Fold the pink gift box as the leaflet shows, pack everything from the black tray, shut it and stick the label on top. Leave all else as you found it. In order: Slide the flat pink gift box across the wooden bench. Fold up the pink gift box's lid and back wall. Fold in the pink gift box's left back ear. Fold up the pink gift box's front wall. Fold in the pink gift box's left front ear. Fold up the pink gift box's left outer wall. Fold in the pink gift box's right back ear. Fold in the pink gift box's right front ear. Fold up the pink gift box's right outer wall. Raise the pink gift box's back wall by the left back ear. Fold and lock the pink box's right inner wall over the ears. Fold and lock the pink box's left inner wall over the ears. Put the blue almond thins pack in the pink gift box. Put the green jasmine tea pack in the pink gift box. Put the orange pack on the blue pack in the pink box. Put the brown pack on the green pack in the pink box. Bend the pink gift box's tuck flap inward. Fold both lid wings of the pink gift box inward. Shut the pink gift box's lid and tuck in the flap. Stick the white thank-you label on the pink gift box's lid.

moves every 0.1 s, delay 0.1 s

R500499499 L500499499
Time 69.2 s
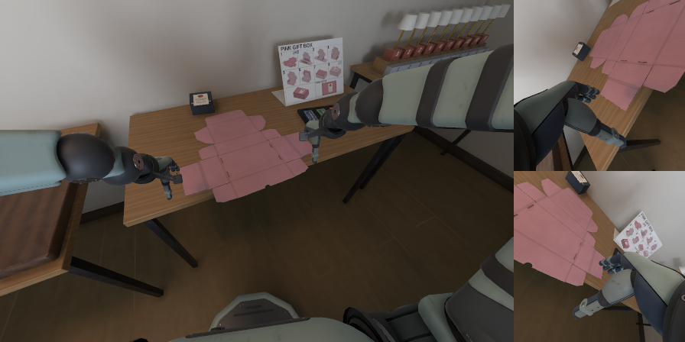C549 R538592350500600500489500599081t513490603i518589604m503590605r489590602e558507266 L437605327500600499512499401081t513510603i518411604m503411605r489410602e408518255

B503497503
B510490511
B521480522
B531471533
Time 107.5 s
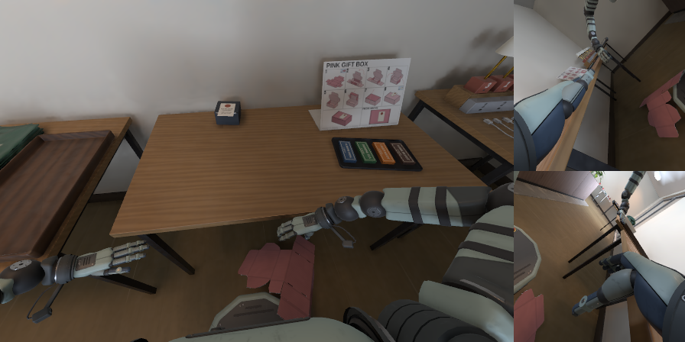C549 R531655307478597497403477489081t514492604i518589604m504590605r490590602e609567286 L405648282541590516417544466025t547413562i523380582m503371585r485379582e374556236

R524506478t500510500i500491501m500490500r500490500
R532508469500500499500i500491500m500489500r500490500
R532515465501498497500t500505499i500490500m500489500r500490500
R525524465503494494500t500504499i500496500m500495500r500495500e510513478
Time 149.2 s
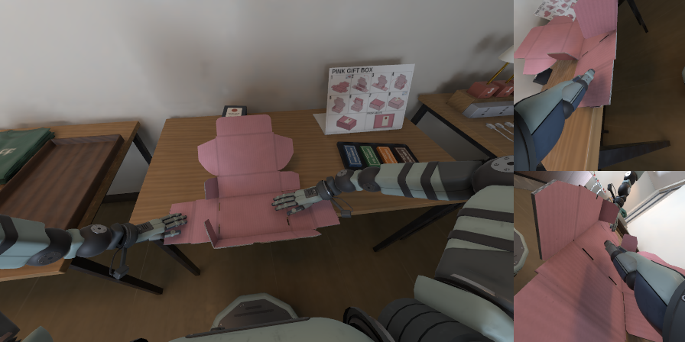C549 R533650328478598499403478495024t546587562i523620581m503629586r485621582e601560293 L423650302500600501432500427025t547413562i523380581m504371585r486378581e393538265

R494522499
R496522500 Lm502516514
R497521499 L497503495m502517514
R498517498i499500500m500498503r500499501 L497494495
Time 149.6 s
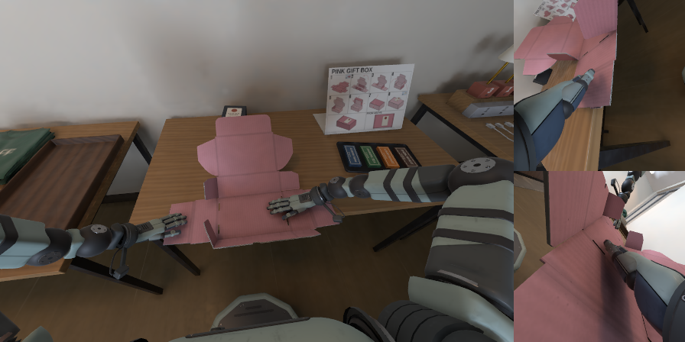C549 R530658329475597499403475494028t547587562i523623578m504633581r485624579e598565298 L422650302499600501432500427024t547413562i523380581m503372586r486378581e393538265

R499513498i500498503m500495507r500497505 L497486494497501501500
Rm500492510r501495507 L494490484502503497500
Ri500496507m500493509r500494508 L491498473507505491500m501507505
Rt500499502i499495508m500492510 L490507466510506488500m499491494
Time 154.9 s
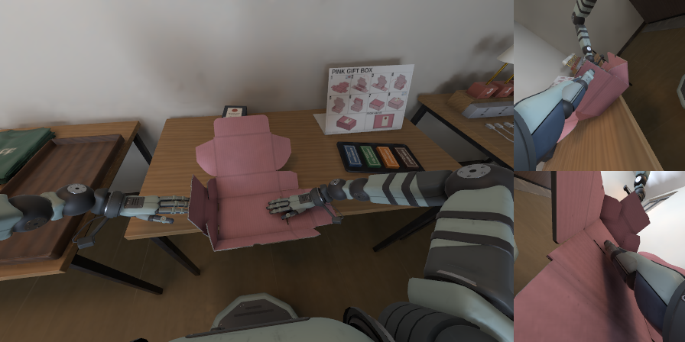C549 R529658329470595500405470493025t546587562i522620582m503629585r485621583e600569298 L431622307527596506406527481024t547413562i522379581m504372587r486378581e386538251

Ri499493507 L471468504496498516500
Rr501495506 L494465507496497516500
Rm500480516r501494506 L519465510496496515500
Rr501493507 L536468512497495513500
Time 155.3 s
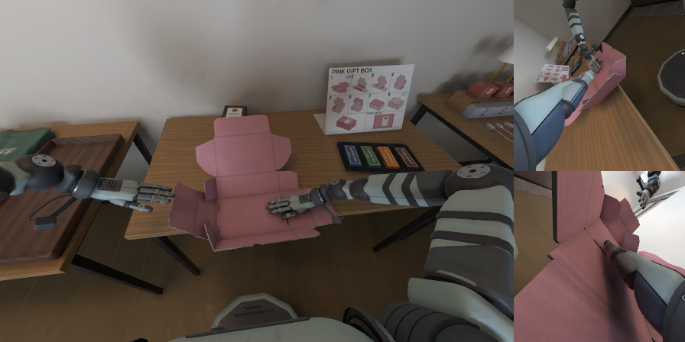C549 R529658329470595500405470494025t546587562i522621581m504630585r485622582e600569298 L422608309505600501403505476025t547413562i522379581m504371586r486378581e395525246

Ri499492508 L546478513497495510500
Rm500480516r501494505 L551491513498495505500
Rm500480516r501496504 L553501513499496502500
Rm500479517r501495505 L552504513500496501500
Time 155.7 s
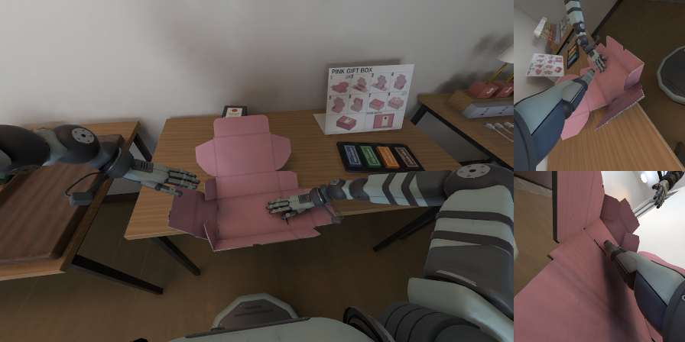C549 R529658329470595500405470494025t546587562i523621581m504629585r485621582e599569298 L440601314492600497405492469025t547413562i522379581m504371586r486378581e408515249

Rr500495505 L552505512500496500500e520499522
L551505512500496500500e521500523
Rm499478518 L544504510500497500500e521500520
Ri499491508 L535503508500498500500e519500516
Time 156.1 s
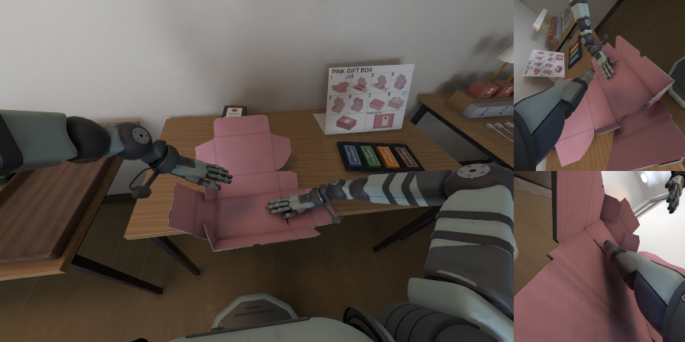C549 R529658329470595500405470494025t546587562i523621581m504629585r485621582e599569298 L461603319490599496407490464025t547413562i522379581m504371586r486378581e417514259

L522502505e512501510
Rr501495506 L510501502e505501505
Ri499491509
Ri499492508m500477519 L499500500
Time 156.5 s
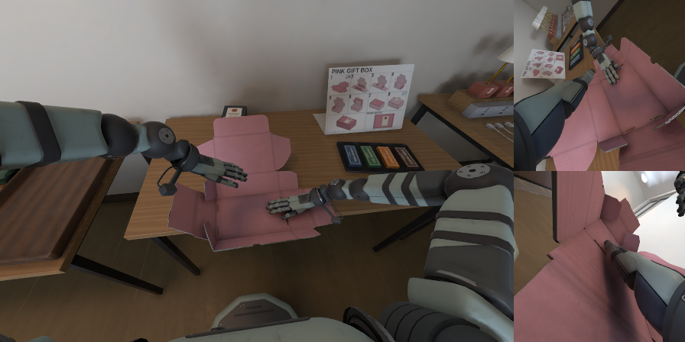C549 R529658329470595500405470493025t546587562i522621581m504629584r485622582e599569298 L469604321490599496408489463025t547413562i522379581m504371586r486378581e423514263

hold
Ri499491509r500495505
Rr500496504
L498500501
Ri499490510r500495505
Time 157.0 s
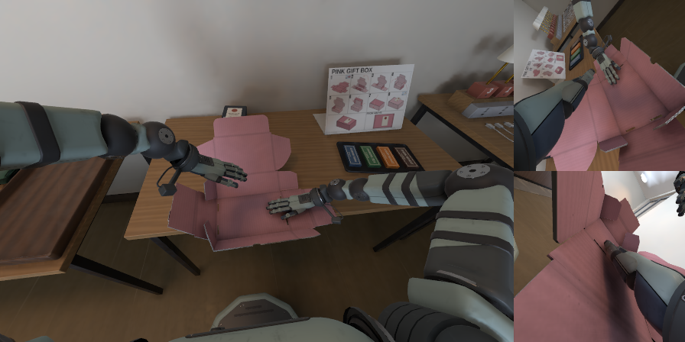C549 R529658329470595500405470494025t546587562i523621581m504629585r485622582e599569298 L469604321490599496408490463025t547413562i522379581m504371586r486378581e423514263

Rm500476519
hold
Ri499491509
hold
Lt509507504i500504505m500502502r500500501
Rm499476519 Lt519528518i498514513m500510509r500505505
Rr501496504 Lt512552532i497522518m500523515r502513512
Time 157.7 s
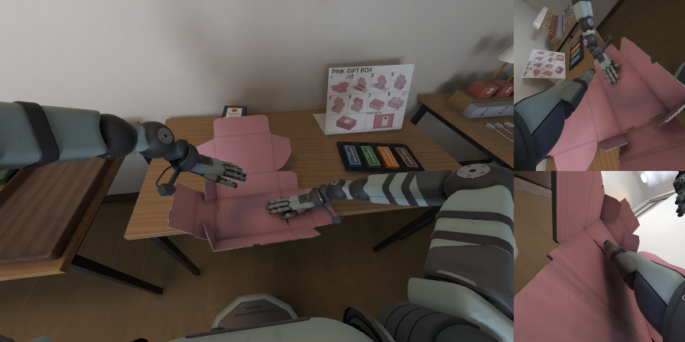C549 R529658329470595500405470494025t546587562i523620581m504629585r485621582e599569298 L468604321491599496408490463025t549414563i522380582m504372586r486378581e423514263

Lt483571538i496522515m500526514r503525517
Lt451572525i497519510m500524509r503520513
Lt457545511m500516505r502513507
Rm500475520 Lt475526499m500510502r501510504
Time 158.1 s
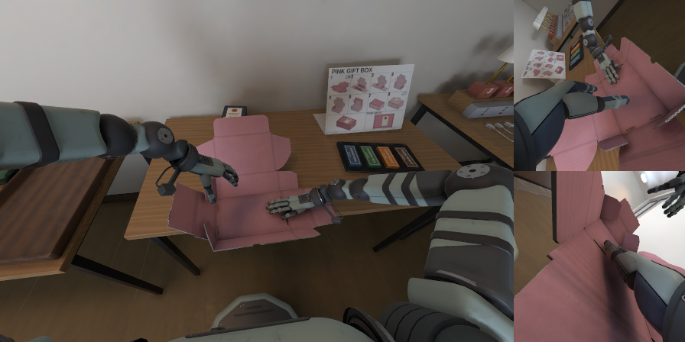C549 R529658329470595500405470493025t546587562i522620581m503629585r485621582e599569298 L468604321491599496408490463069t543485604i518406602m504400603r488400598e423514263

Lr501507502
Lt493505498
L501501501
L507506502500499499500
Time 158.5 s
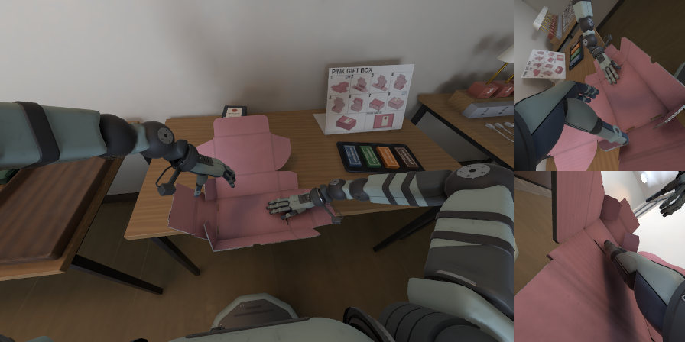C549 R529658329470595500405470493025t546587562i522620581m504629585r485621582e599569298 L468604321490599496408490463081t516510604i517411604m504410605r490410602e423514263

L514512505501498498500t499501500
Rr500496505 L523519508502497496500
R505513498 L530524510502496495500
R505504498m500476519r500497504 L533527511502496495500
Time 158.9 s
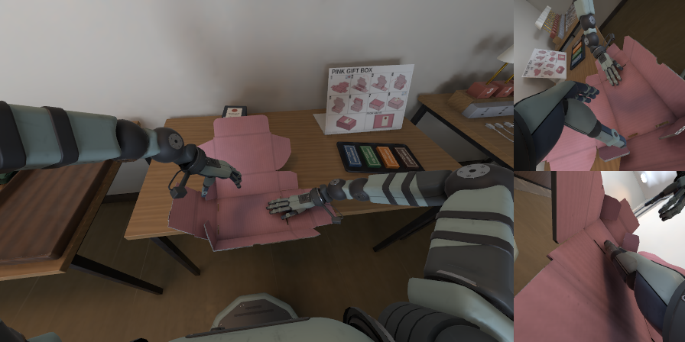C549 R529658329470595500405470494025t546587562i522620581m504629585r485621582e599569298 L474608323493600497409493460081t513511603i517411604m504410605r490410602e425517268

R506493498 L532527511502496495500
R513480500m500476517 L525522508502497496500
R522473502499501495500i499496504m500480514r500501499 L517518504502498497500
R536480504499500499500i500504497m500486508 L509518500
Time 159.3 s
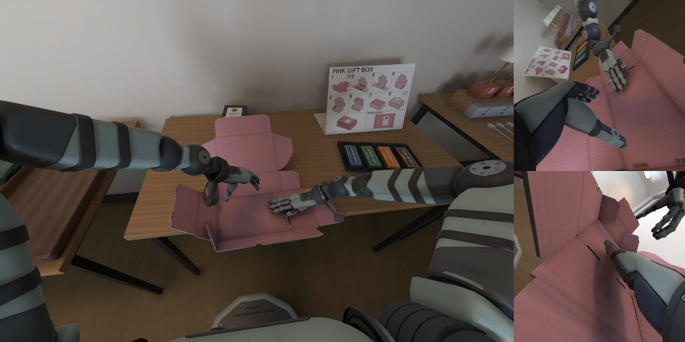C549 R531653328474597499404474495016t546587562i522613589m504618596r485619586e601564294 L487619327500600499411500455081t513511603i517411604m504410605r490410602e431523278

R547492507500500502500i501506494m500508495 L503523498
R552499511500501503500m500519486r500501499 L499533499
R549501515500501503500i500503496m500520485 L499541500
R542500524500502502500i500503496m500512489 L498540499
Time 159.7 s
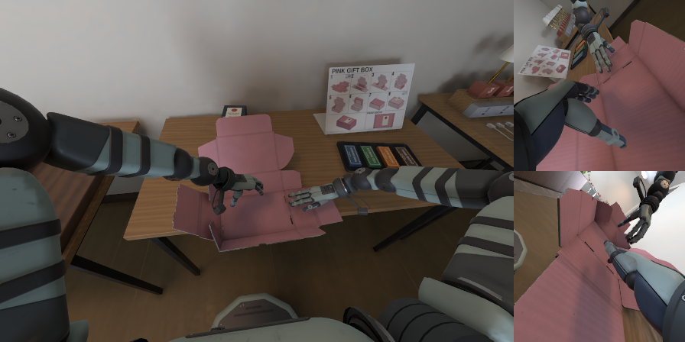C549 R548648332471596499404471496017t547587562i522617585m504616597r485620584e607562288 L489629328501600501411501455081t513511603i517411604m504410605r490410602e433529285

R534498533500504501500m500505494r500500499 L498534498
R522498541500506500500m500502497 L499526498
R510501544500506500500 L499519499
R499504545500506500500r500503496 L499511499
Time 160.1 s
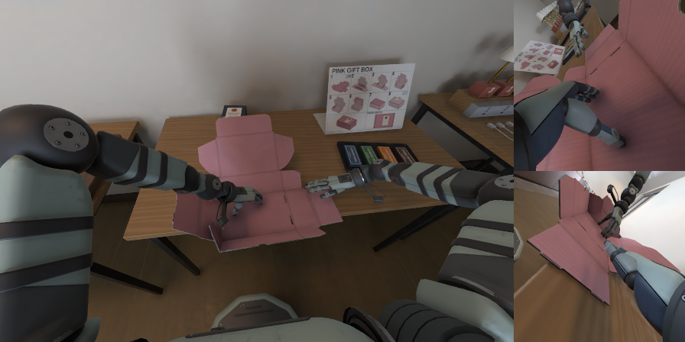C549 R563648345469595501405469501024t546587562i522620581m504628586r485619586e606568290 L489644327501600500411501455081t513511603i517411604m504410605r490410602e434539291

R492506544500506500500
R490507537500505500500
R492505526500504500500 Lt500498501m499499501
R495502514 Lt500497501
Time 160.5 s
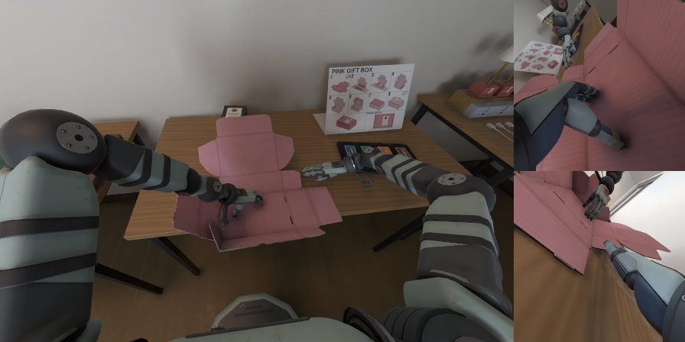C549 R562650364469595502405469508025t546587562i522620581m504629586r486619585e596579300 L489645328502600502411502455081t513512603i517411604m504411604r490410602e434541293

hold
Rr500499500 Lm499499501
Rr500502497 Lt500497501
R500500500 Lt500496501
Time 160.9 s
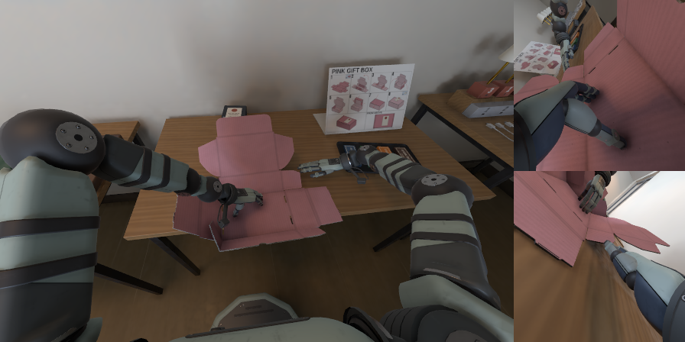C549 R561651368469595503405469510025t546587562i522620581m504629586r486618587e593582302 L489645328502600502411503455081t512512603i517411604m504411605r490410602e434541293

Lm499499501
R494503500
R485508500 Lt500495502m499498502
R481509493
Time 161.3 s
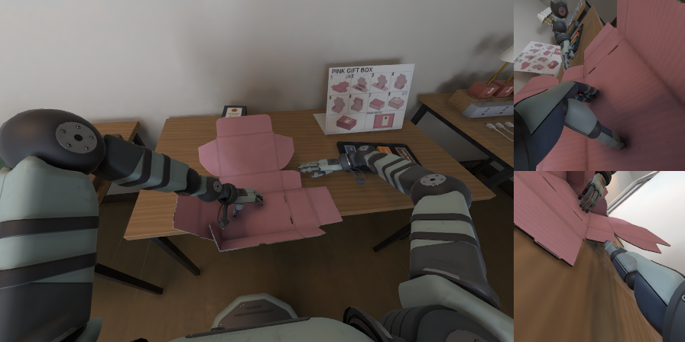C549 R560652368469595503405469510025t546587562i522620581m504629586r486619585e593582302 L489645328502600502411503455081t512512603i517411604m504411605r490410602e434541293

R484506479
R492497468 L498507499
R498487463500499500500e526473479 Lt500495501m498498500
R496483464500496500500
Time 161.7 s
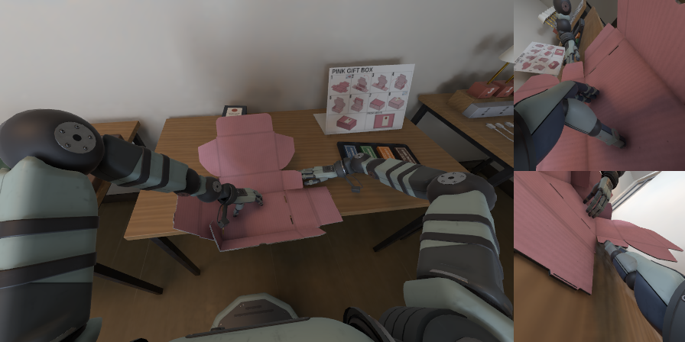C549 R555653358470595503405469510025t546587562i522620581m504629586r486619585e597577299 L489645328503600502411503455081t513511603i517411604m504411606r490410602e434541293

R488486467500493500500
R478492473500490500500i502501500 Lt501495502m498498500
R469497481500488500500 Lm498498500
R466499488500490500500i503500500
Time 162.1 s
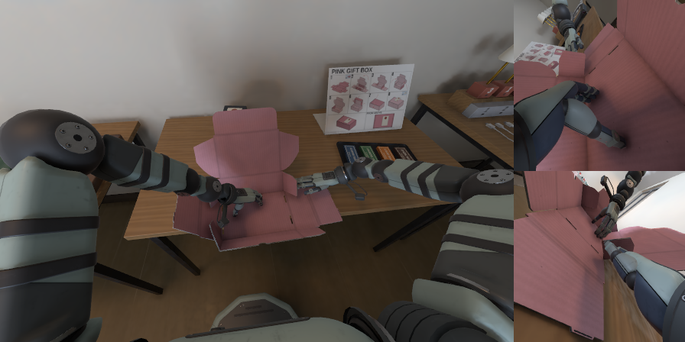C549 R548648346469595500405469500025t546587562i522621581m503628586r486619585e603568294 L489645328502600502411503455081t512511603i517411604m503411606r490410602e434541293

R470501491i501500500 Lm498498500
R487498490500498500500i499500500 Lt501494501
R513493487
R534490487i499500500m500500501 Lm498498500
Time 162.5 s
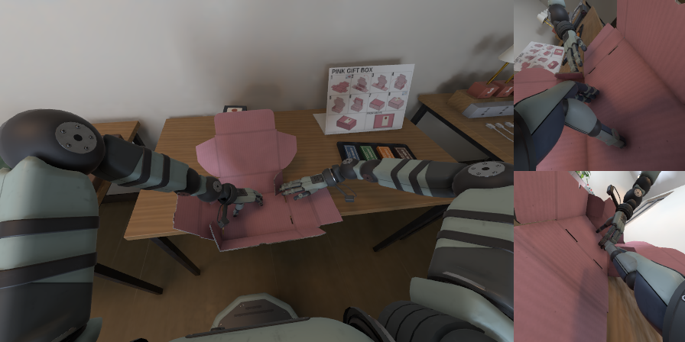C549 R540647341469595498405469493025t546587562i523621581m504629585r486619585e600566296 L489645328502600501411503455081t513511603i517411604m503410605r490410602e434541293

R542492490
R543497490499499499500m501500500
R541501485499498499500m500500499
R539504477500496500500m500500499r500499500e514499481 Lt501494501
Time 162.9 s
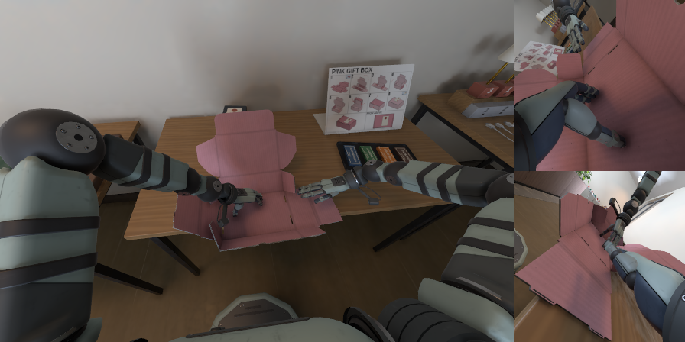C549 R557645336469595498405469492025t546587562i522621581m504629586r486619585e607563289 L489645328502600501411502455081t513510603i517411604m503409605r490410602e434541293

R538507470500494500500r499502497 Lm498500500
R532509464500492499500 Lt501494501
R522508459500491499500 Lt501495501m498501501
R514507456499490499500r500503496 Lt501496500
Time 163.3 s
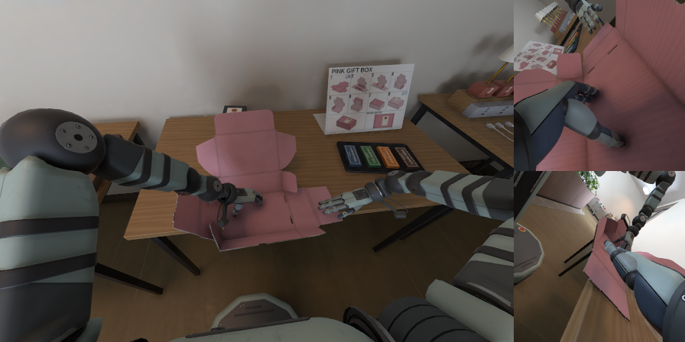C549 R571648323469595496406469484025t546587562i522621581m504629585r485619586e612562281 L489645328501600501411501455081t513510603i517411604m503409604r490410602e434540293

R510506453499490499500r500503496
R502506457500491499500
R489506462500493500500e502492492 Lt501495501
R479505479499494500500e499499501 Lm499502501
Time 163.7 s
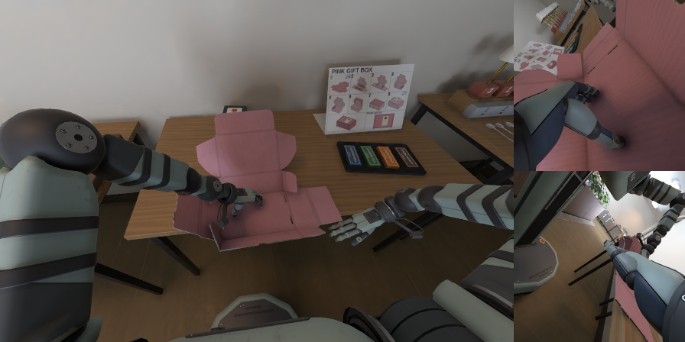C549 R574651305471595492409470471025t546587562i522621581m504629585r485619585e613556276 L489645328501600501411502455081t512511602i517411604m503409605r490410602e434540293

R473504503499495500500
R475503525499495500500
R480503539500494500500
R480501544500492500500
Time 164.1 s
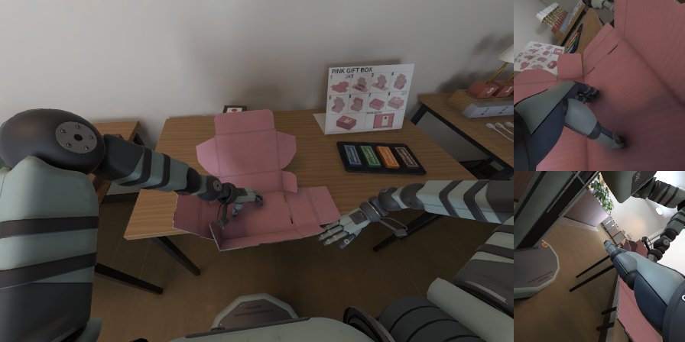C549 R565652308471595488412469465025t546587562i522621581m504629585r486619585e611557281 L489645328502600501411502455081t513511602i517411604m503410605r490410602e434540293

R473499542500490500500r499503496
R464498533500490500500
R458498521500492500500r497503495 Lm499502502
R457497505500494500500r497503495
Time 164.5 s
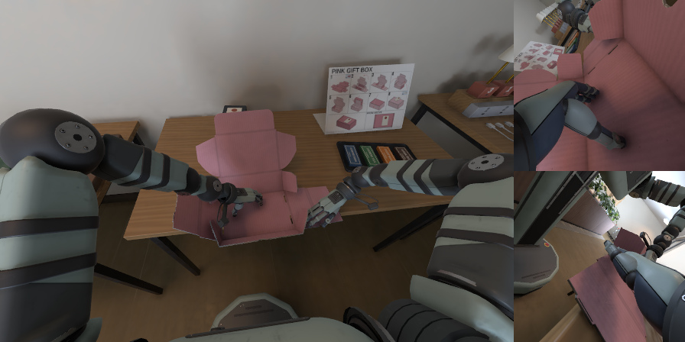C549 R553652323474595484417469453025t546587562i522621581m504629585r487619585e598561296 L489645328502600501411502455081t513511602i517411604m504410605r490410602e434540293

R458497491500495500500 Lm498502502
R469497486r500499500
R488497489501502500500m499501500 Lm498502501
R509496496501508500500i500499500r501499500
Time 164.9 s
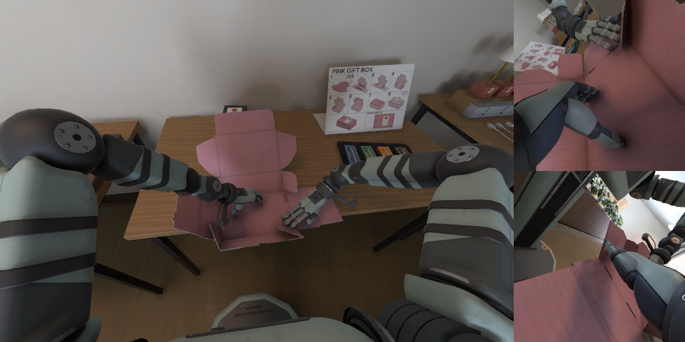C549 R539651320474595483420469448025t546587562i522621581m504629585r485619586e592561302 L489644328502600502411503455081t513511602i517411604m504410606r490410602e435540293

R527494504500513500500r500504495
R539493506500516500500i501500500m500500499e532501472
R545494501500518500500m501501499
R546496494500519500500m501500500
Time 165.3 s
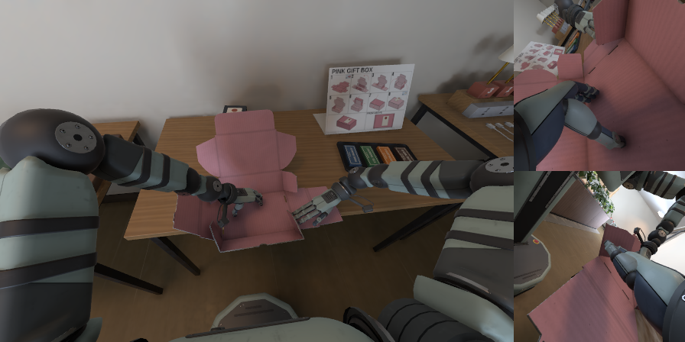C549 R550649321471595489412469464025t546587562i522621581m503629586r485619586e601560294 L489645328502600501411502455081t513511602i517411604m503410606r490410602e434541293

R543498489500519501500
R536501486500518501500m500499500 Lm498503500
R529504483500516502500
R524505481501515503500m499500500e519512459
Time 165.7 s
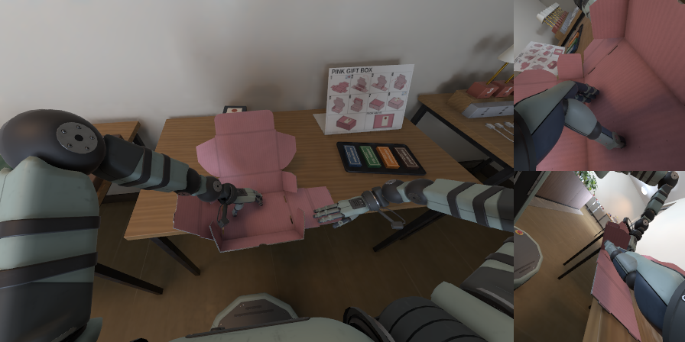C549 R566649317468595497406467489025t546587562i522621581m504629586r485619585e615562276 L489645328502600501411502455081t513511602i517411604m503410605r490410602e434541293

R520505481500514503500e514507464
R517505483500513503500m500500501r500499500e507499476
R516506483500512503500r500502497e503491483
R519507480500514503500r500503496e500487490
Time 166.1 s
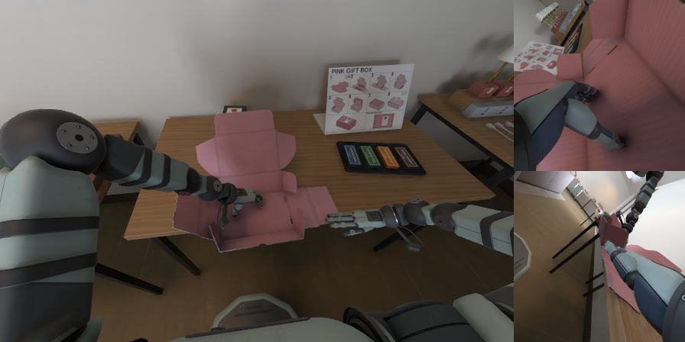C549 R574651310463593504408462507025t546587562i522621581m503629585r485618587e621564262 L489645328501600501411502455081t512511602i517411604m503410605r490410602e434541293

R521508477500516504500m500501499e499488493 Lm499503502
R521508477501517504500m500501498e500494495
R517507480501515504500e501501497
R510503488501509502500e501502498
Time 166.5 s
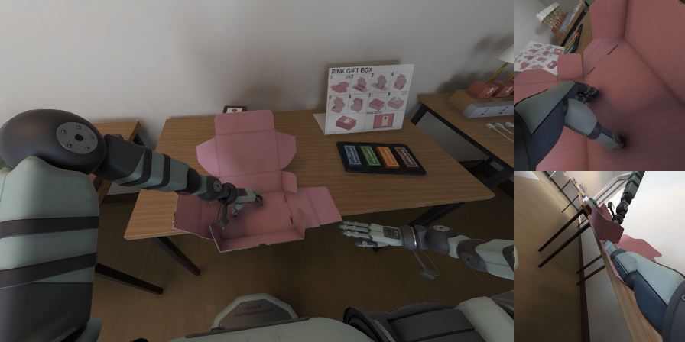C549 R582654302460591514414457528025t546587562i522621581m504629586r486619585e621560258 L489645328502600501411502455081t513511602i517411604m503410605r490410602e434541293

R503501496500503501500m500501498
Rm500501498
R499500500 Lm499504501
hold
